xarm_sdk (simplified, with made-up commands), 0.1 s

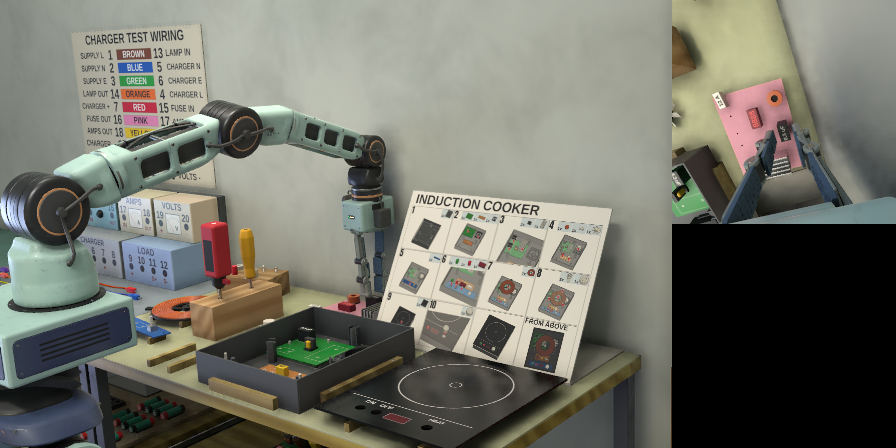R 721 -53 63, 0 0 -100, 100 -7 0, 30. Base. Camera -723 -1324 613, 71 67 -21, 67 -74 -7
arm.set_servo_cartesian([721.1, -53.0, 62.6, 180.0, 0.2, 86.2])
arm.set_gripper_position(183)
base.move(0.0, 0.0, 0.0)

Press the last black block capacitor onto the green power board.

arm.set_servo_cartesian([721.1, -53.0, 46.6, 179.9, 0.2, 86.2])
